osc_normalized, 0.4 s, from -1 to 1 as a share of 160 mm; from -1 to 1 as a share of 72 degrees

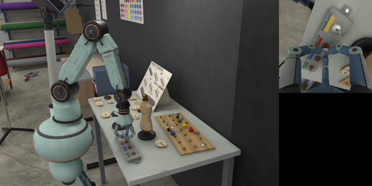R 263 -192 53, 0 0 -100, 100 -1 0, 20, tips 0 -19 132, 15 9 132, -16 9 132. Base. Camera -77 -1394 782, 32 88 -35, 93 -35 -5

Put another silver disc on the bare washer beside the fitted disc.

[0.000, 0.000, -0.035, 0.000, 0.000, 0.000, 0.93, 0.000, 0.000, 0.000, 0.000, 0.000, 0.000, 0.000, 0.000, 0.000, 0.000, 0.000, 0.000]
